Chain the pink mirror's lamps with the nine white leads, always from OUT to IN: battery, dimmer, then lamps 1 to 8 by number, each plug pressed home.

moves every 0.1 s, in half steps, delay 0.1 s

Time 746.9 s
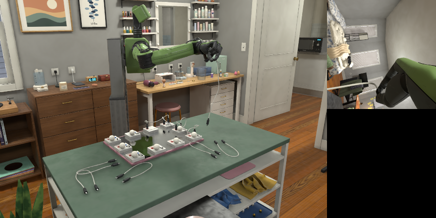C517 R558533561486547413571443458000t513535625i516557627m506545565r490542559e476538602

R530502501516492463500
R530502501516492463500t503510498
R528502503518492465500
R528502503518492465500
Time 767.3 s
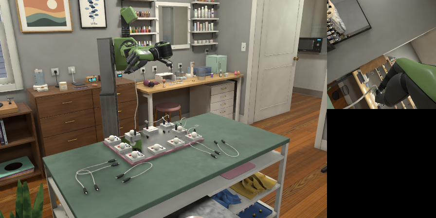C517 R456544557427568488458443429001t513534625i516556627m506545565r490542559e453532637

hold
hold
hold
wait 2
R505502493495498497500
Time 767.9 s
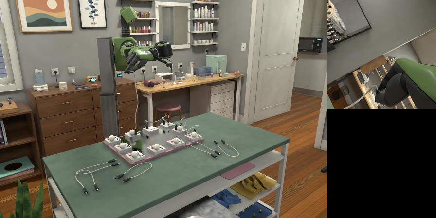C517 R456544557427568488458443429001t513534625i516556627m506545565r490542559e453532637

R510504484488494492500
R515512480485492489500
R517520480486492486500
R521536485487494485500
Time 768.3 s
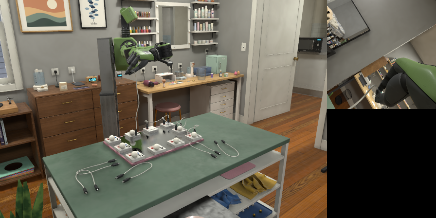C517 R458545554431570481458440432001t513534625i516556627m506545565r490542559e453533637

R524550491489496483500
R533568499489496481500
R541578505489498478500
R551580515491498474500
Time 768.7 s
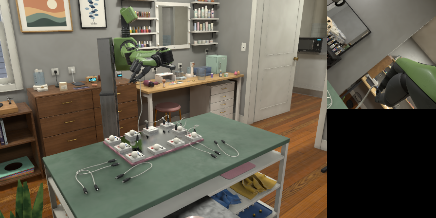C517 R463556552441576472453440436001t513534625i516556627m506545565r490542559e454538638

R560576523493496472500
R570570528491496471500
R575562528490494469500
R578558529490494466500
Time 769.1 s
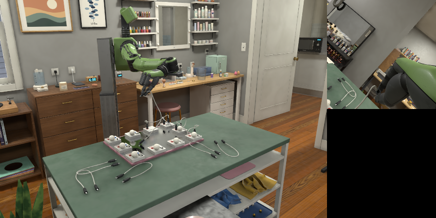C517 R476572555457583466443445438001t513534625i516556627m506545565r490542559e457547639

R580556530490494466500
R581558532490494466500
R580556530492492465500
R578554529491492464500
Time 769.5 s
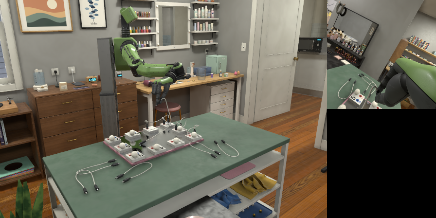C517 R493584561479588458434455439001t513534625i516556627m506545565r490542559e460555642

R575552528491492464500
R573552528493492464500
R570552525495492463500
R568552522495492463500
